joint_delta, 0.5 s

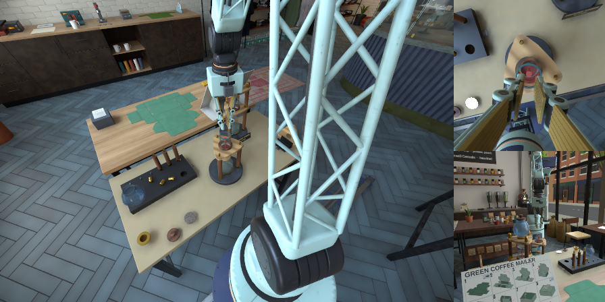R joints 21 16 129 0 35 2, 524 -195 1093, 0 0 -100, -39 -92 0, 18. Torso joints 154. Base. Camera 43 162 1581, 53 -40 -75, -60 -80 0

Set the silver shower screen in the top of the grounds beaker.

R500498498500504500500 T547
